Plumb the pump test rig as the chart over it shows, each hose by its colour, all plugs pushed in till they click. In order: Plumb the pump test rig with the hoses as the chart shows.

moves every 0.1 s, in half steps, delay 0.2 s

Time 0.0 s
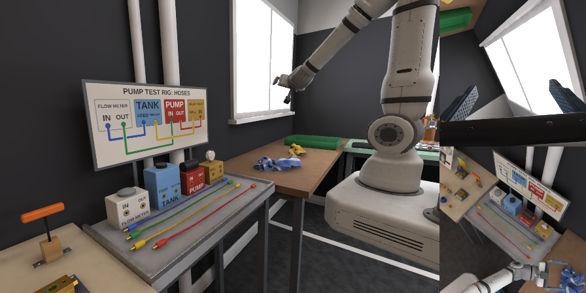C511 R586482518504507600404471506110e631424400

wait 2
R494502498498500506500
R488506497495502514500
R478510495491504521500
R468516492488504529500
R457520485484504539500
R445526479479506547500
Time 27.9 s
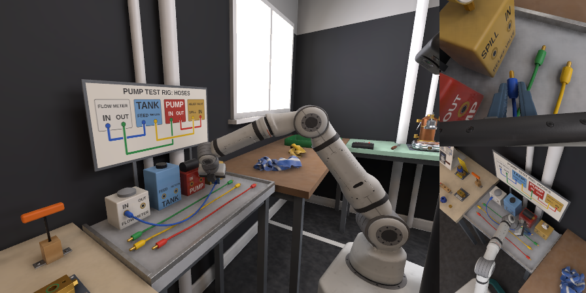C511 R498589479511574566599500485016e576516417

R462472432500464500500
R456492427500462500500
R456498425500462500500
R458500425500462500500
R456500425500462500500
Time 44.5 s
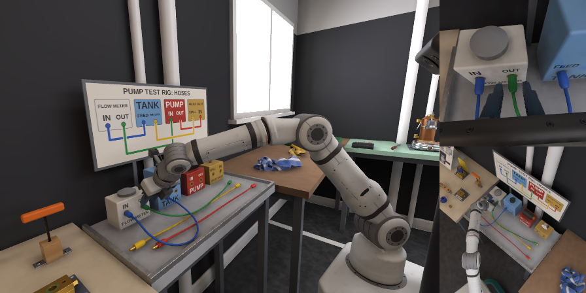C511 R444578411445573540559500581029e567522395

R572494574500536498500
R569508584500538498500
R571508588500540500500
R571508586500540500500
R571508586500540500500
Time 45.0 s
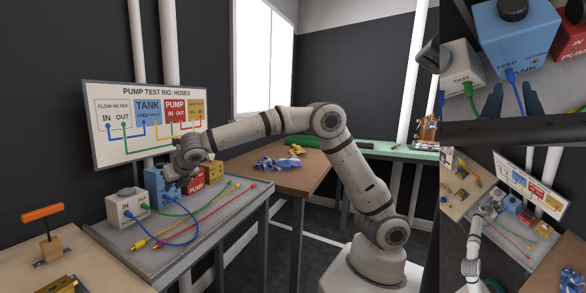C511 R461574427458574553579501561029e577514398

R571508586500538498500
R571508584500538498497
R573508585500540500497
R573508585500540500500
R573506585500540500500
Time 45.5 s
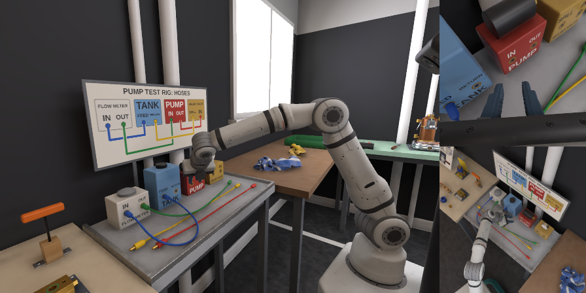C511 R479576449479574564595501531026e582511404

R571506582500538498500
R571506582500538498500
R571508580500540500500
R569508578500538500500
R566506574500536500500
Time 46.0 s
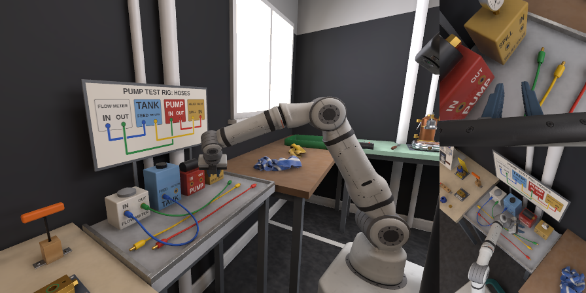C511 R498578471502574567600500497026e585510410

R556504564500530500500
R545504549500524500500
R524502528500514500500
R509500511
hold
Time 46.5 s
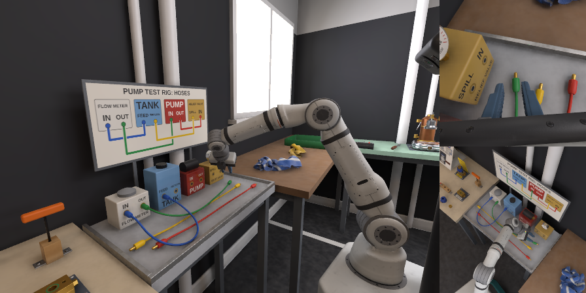C511 R512580487519574564596501470026e586511417

hold
R503522510500500498500
R507546520500502498500
R509562525
R507558516
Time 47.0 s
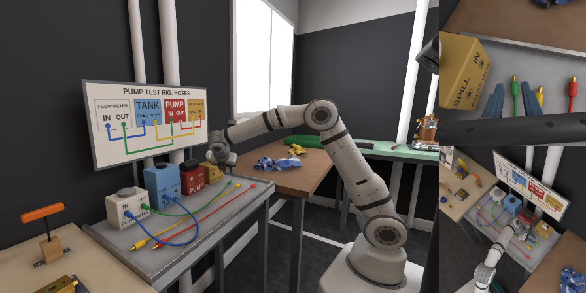C511 R513581488520574564595501470026e585511418

R506550508500500500500
R502542502
R500524500
hold
R500500500
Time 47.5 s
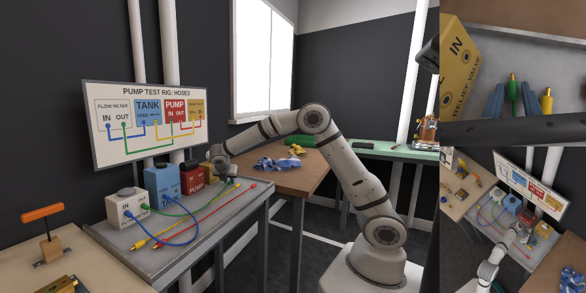C511 R514596492521574564595500468026e581514422

R500498500500500500474
hold
R500500500
hold
hold
hold
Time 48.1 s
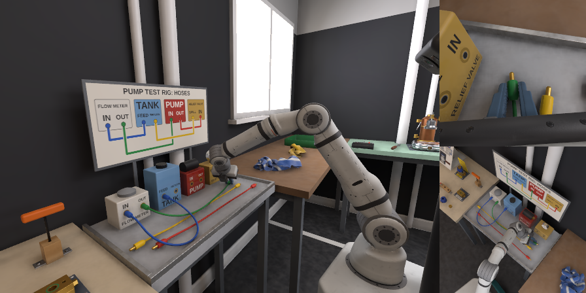C511 R514596492521574564595500468016e581514422

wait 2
R496474492500494500500
R491446483500488500500
R486424473500478500500
R482426467500472500500
R478446463500468500500
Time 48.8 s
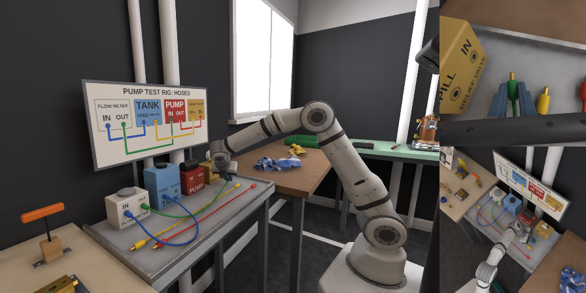C511 R513589490518574565597500474016e583513420

R472470458500464500500
R470490460500462500500
R470496458500462500500
R470498458500464500500
R470498458498464500500
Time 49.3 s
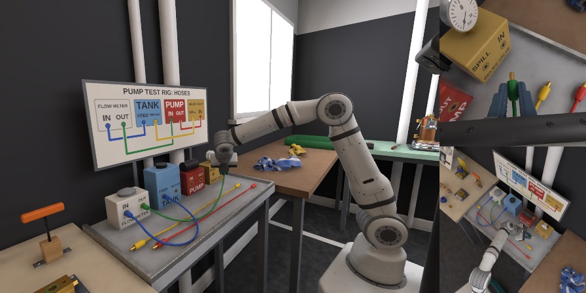C511 R507579480497574567600500504016e592507414

R471498456498462500500
R471498456500462500500
R471498456500462500500
R471498456500462500500
R473498456498462500500
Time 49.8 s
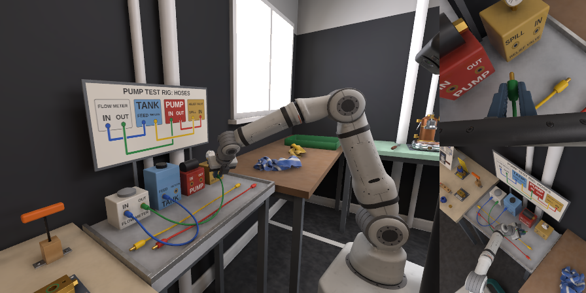C511 R499579469476574563593499536016e598504410

R473498456498464500500
R473498456500464502500
R471500456500462502500
R468510466500462500500
R463522480498466500500
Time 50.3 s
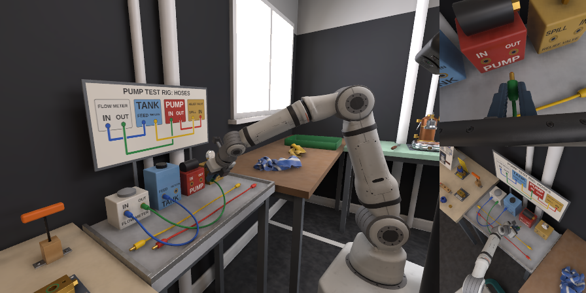C511 R492579457457574552576499564016e602503407

R464532498498474500500
R469532510500482500500
R483524511
hold
hold
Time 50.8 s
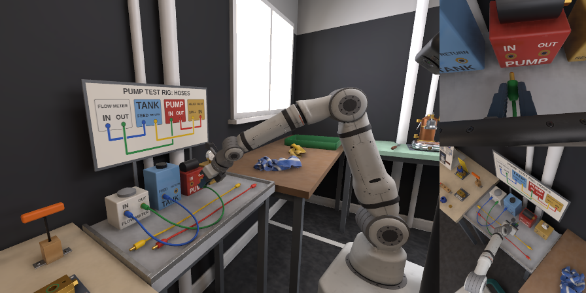C511 R483585455446574540559499581016e599504409

hold
R490496507
R481492513
R475496517
R477500517
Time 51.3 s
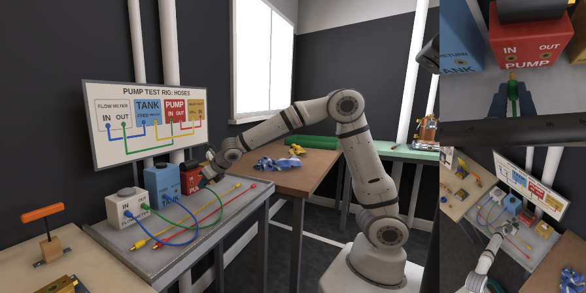C511 R482585456446574540559499581016e597504410

R479502517
R481506515
R479502513500498502500
R479500513
R475498515
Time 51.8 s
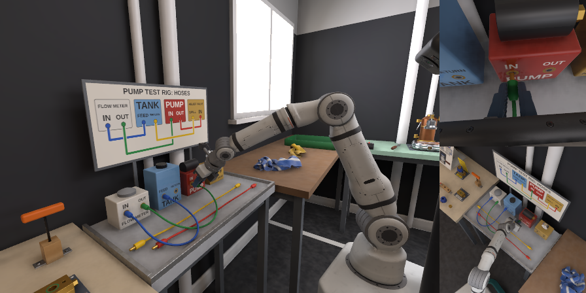C511 R477586460447574540559499581016e592507412

R475498515
hold
hold
R494498500
R502498494
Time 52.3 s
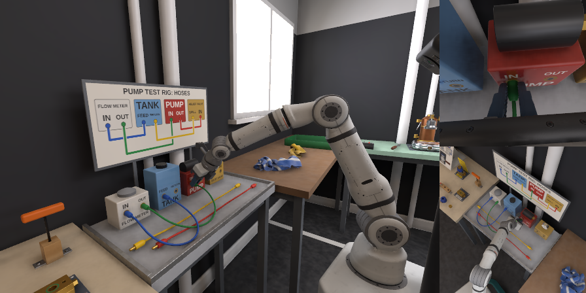C511 R474585462447575539559499581016e589508414

hold
R502498494
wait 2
R494498502
R486498507
R483498509
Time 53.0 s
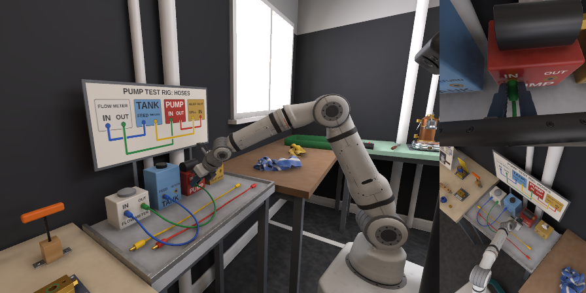C511 R474586462446574540559499581016e590508413

R484498507
R490498503
R496498500502500504514
hold
hold
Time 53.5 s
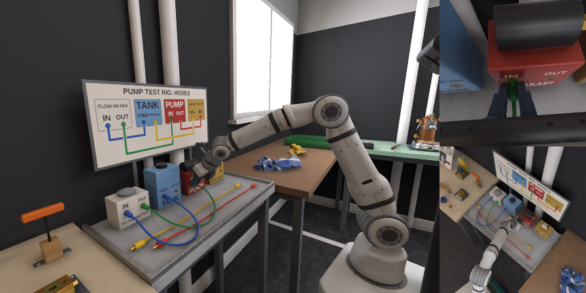C511 R474585462447575539559499581016e589508414

hold
R504494496
R519468485
R530442472500496500500
R525436451500486500500
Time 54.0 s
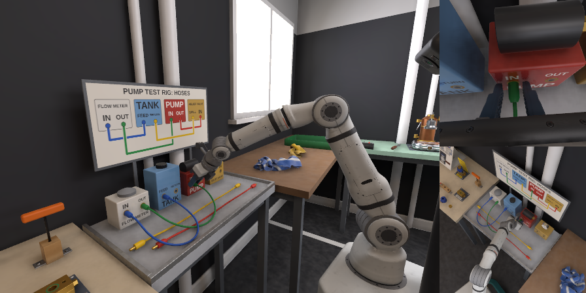C511 R473585462446574540559500581030e589508413

R506452434500474500500
R486476427500466500500
R472494426500462500500
R466506428500460500500
R464508426498458500500
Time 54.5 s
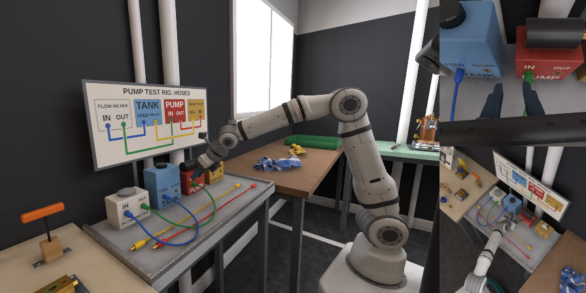C511 R477573449440574531546499589030e599504409

R467506424498458500500
R466506426500458500500
R466506426500458500500
R468506426498458500497
R468508426498458500500
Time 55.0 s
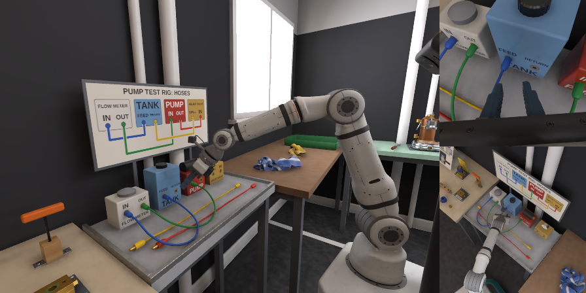C511 R468575430434574508511499599030e595505408

R468508426500458502497
R468506426500458502500
R470506426500458500500
R470506428498458500500
R470506426498458500500
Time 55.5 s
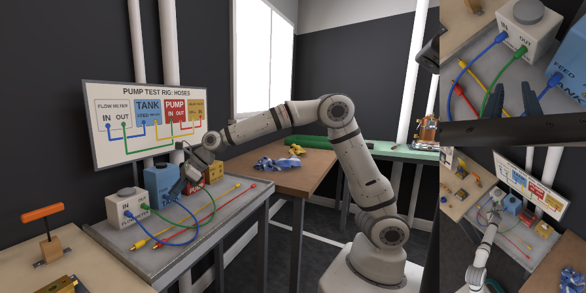C511 R460577411435574484475500597027e588508407

R472506426498458500500
R472506426500458500500
R472506430500460502500
R474506434500462502500
R479506445498468500500
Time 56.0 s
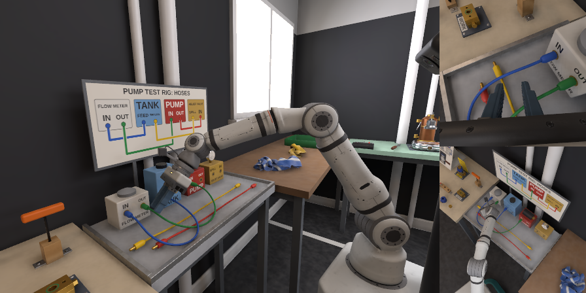C511 R453578393446575461442500581027e576515406

R485504457498476500500
R491502475500486500500
hold
hold
hold
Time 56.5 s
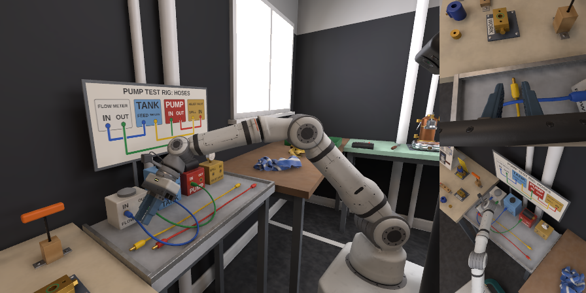C511 R448580380457574449423500564027e566523405

hold
hold
R492524492500494500500
R485548485500490500500
R483564485500490500500
R489558489498492500500
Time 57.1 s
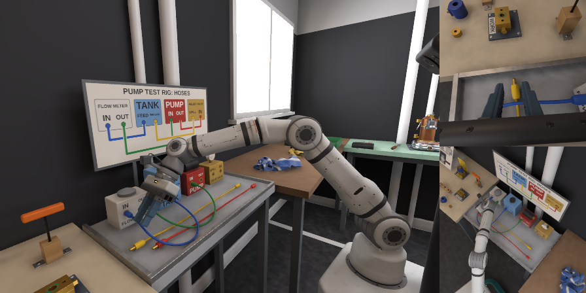C511 R447583379459574448422500562027e565523405

R498550498
R504540506500498500500
R506520508
hold
R500502500
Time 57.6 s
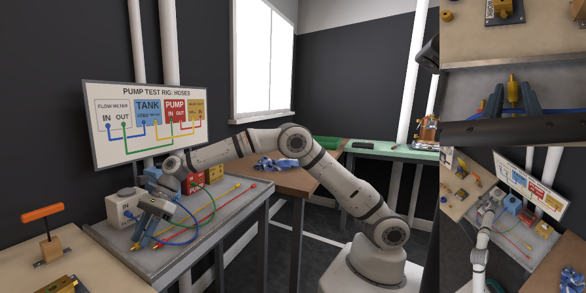C511 R446596378461574445419500558027e559529405

R502500500500500500473
hold
hold
hold
hold
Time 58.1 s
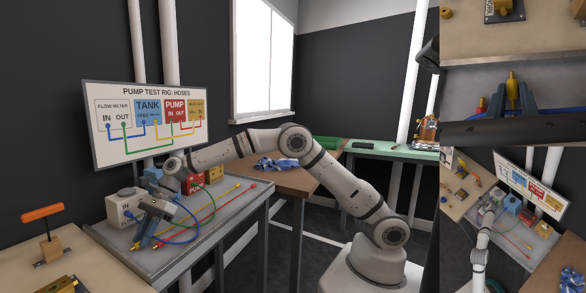C511 R446596378461574445419500558016e559529405

hold
hold
hold
R504472506500508500500
R511442515500518500500
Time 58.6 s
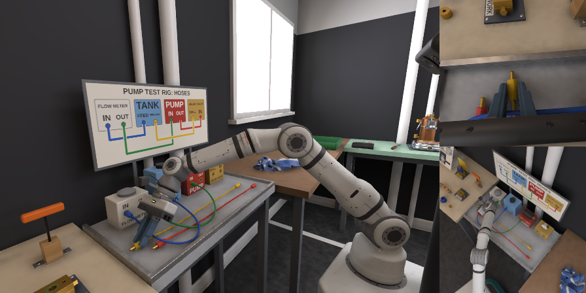C511 R446596378461574445419500558015e559529405

R529420518500528500500
R549424515500534500500
R574444500500536500500
R595468490502538500500
R607488482502538498500
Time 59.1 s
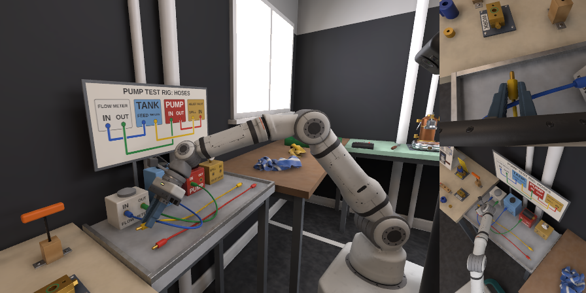C511 R453581381450574454432500574015e570519404

R609492483500538498500
R609494489500538498500
R604496496500538498500
R595496516500538500500
R580496533500536500500
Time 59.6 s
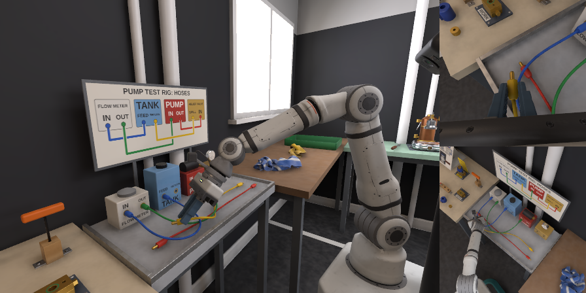C511 R479578378438574474461500592015e601503399

R559498544500530498500
R541500547500526498500
R525502544500520498500
R518500541500516498500
R511500551500518500500
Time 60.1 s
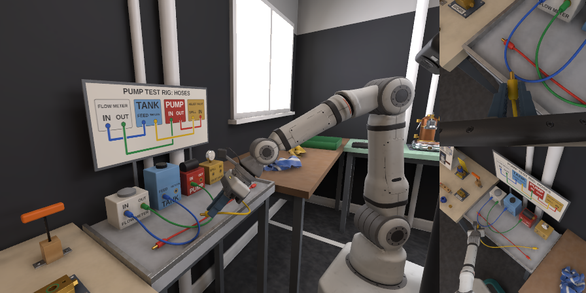C511 R496577387433574491487501599015e621498399

R506502568500524500500
R493502586502532500500
R474502595502538498500
R452502597500540500500
R434502596500540500500
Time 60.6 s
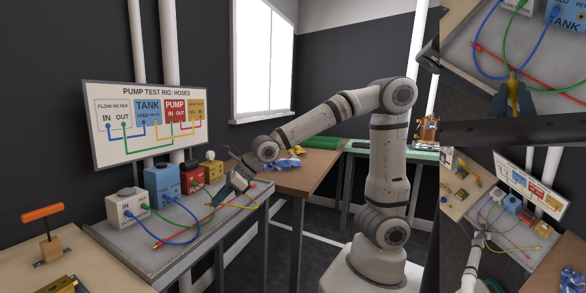C511 R497577403433574505508500600015e624498400

R426502594502540500500
R422504589502538500500
R425512584502538500500
R429522576500536500500
R444532557502530502500
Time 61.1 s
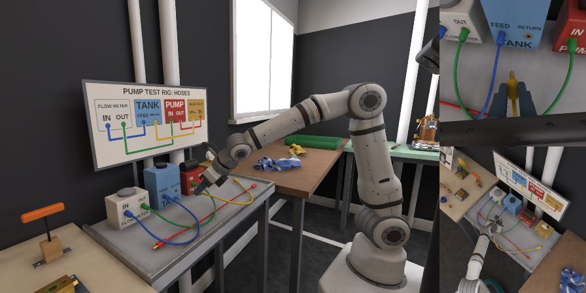C511 R480579427439575527541500591015e606501403

R462534536502524502500
R481524515
hold
R500500500
hold
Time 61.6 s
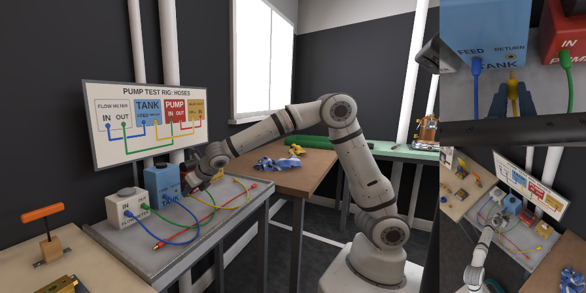C511 R470586437446574539558500581015e589508405

hold
hold
hold
hold
hold
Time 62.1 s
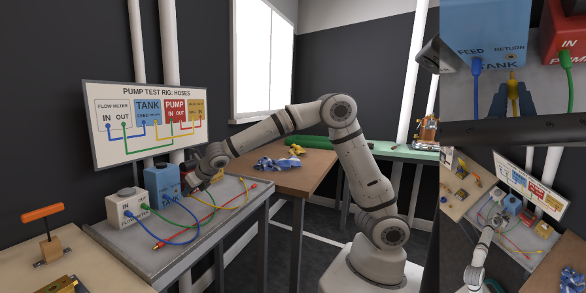C511 R470586437445574539558500581015e589508405

R490496507
R479492515
R475496519
R477500517
R479502515
R479506515
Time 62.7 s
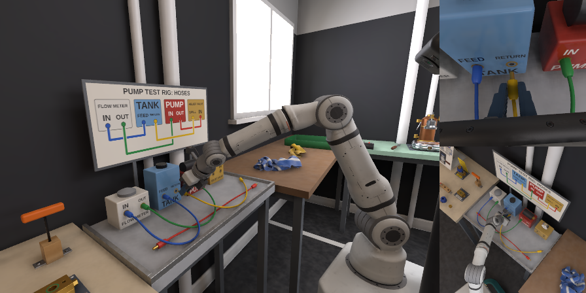C511 R466585440446574539558500581015e586509406

R481504515
R479500515
R475500517
R475500517500500502500
hold
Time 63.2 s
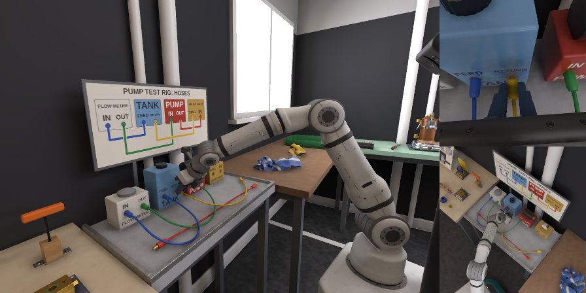C511 R462585443446575539559500581015e581512408

hold
R492500504
R498500498
R500500498
hold
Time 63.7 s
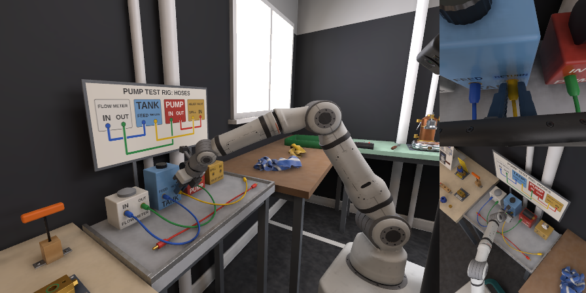C511 R461585444447575539559500581015e580512408

hold
hold
R500500498500500500514
hold
hold
hold
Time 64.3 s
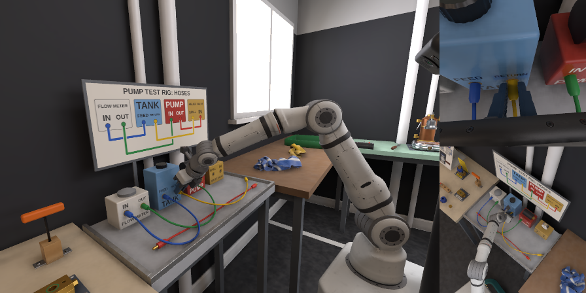C511 R461585444446574539559500581015e581512408

hold
hold
R510482495
R525452481
R549434487500506500500
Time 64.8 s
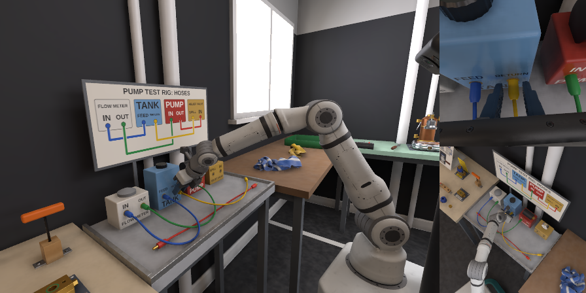C511 R461586444446574539559500581029e581512408

R570444508500516500500
R584468539500526500500
R586488561500532498500
R588504573500536498500
R587512579500538498500
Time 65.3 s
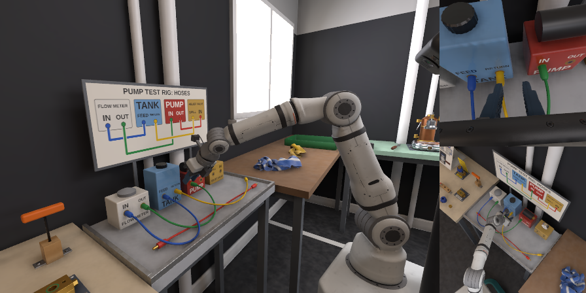C511 R474574445449574544566501575029e593506406

R589512578500538500500
R589510578498540500500
R589510580498540498500
R591510580500540498500
R591512580500540498497
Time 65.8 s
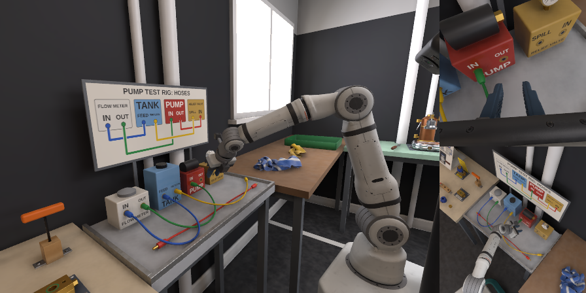C511 R497576464466575557587501550029e603502408

R593510578500540498500
R593510578500540498500
R591510578500538500500
R584510569500536500500
R571508558500530500500
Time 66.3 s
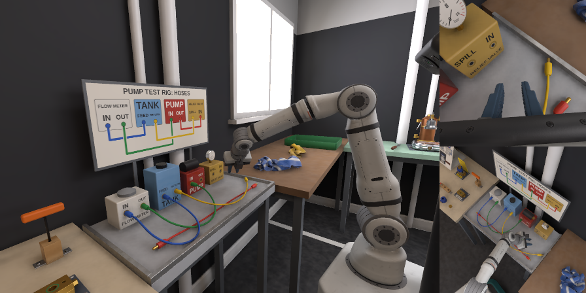C511 R520578484489575565599500517026e607501411

R548504539500522498500
R523502519
hold
hold
hold
